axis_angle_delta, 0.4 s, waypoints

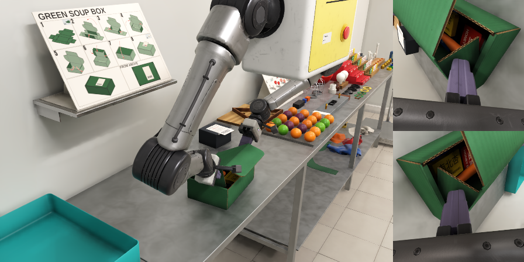R 276 -184 132, -8 76 -65, -7 65 76, 0. L 229 65 131, 20 -73 -65, -16 63 -76, 0. Base. Camera -441 942 763, 60 -70 -39, -76 -65 0

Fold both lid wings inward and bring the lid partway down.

right position: -0.9 0.6 -1.6; rotation: 0.47 0.64 0.60 0.7
left position: -0.7 -0.7 -1.6; rotation: -0.70 0.45 -0.56 0.6
base: 0.0 0.0 0.0
